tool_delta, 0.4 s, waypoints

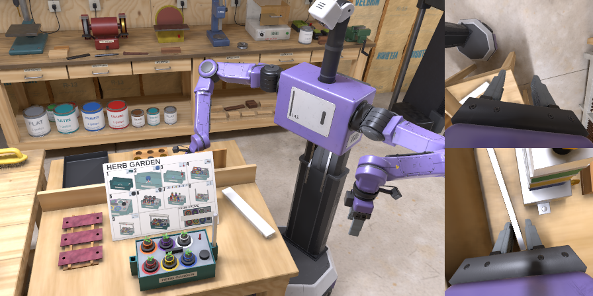R -134 1135 1328, -37 92 -9, -25 0 97, 28. L 433 839 790, 0 100 0, -23 0 -97, 54. Base. Camera 1152, 2 59 81, 100 -4 0

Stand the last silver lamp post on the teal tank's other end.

R494499497501541500499 L500500500 B500500500
